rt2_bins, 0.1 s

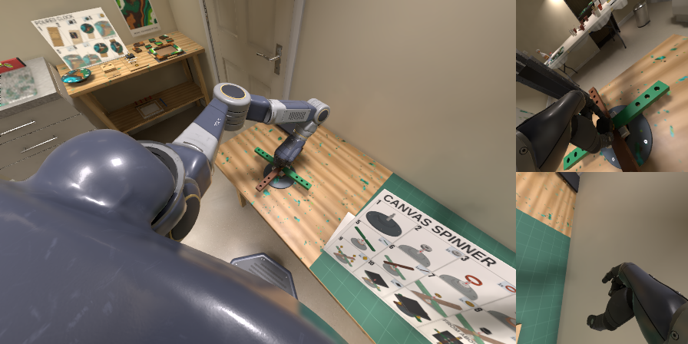R 584 -539 332, 27 -30 -92, 75 66 0, 47, tips 15 5 124, 14 89 125, 6 44 74, -10 40 66, -21 39 59. L 492 192 93, -1 0 -100, 97 -26 -1, 18, tips 17 -23 124, 15 -68 125, 6 -45 62, -10 -43 56, -22 -42 51. Base. Head 34 57. Camera 93 38 676, 44 30 -84, 56 -83 0

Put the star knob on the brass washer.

0 128 128 128 128 128 128 131 128 128 128 128 128 128 128 128 128 128 128 128 128 128 128 128 128 127 129 128 132 247 128 134 130 126 122 130 128 128 128 128 128 128 128 128 128 128 128 128 128 128
